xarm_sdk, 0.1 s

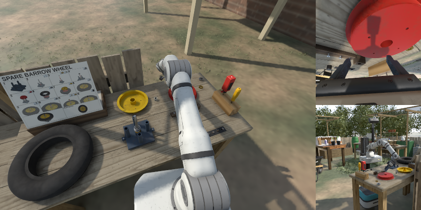R 698 -117 84, -31 -57 -76, 84 -53 6, 92. Base. Head -7 49. Camera 2 140 757, 65 -8 -75, -13 -99 0
arm.set_servo_cartesian([698.3, -117.3, 84.0, 175.4, 40.3, 54.7])
arm.set_gripper_position(712)
base.move(0.0, 0.0, 0.0)
head.move(-7.4, 48.9)

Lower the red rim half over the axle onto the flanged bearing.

arm.set_servo_cartesian([695.8, -119.8, 79.7, 175.5, 40.3, 57.7])
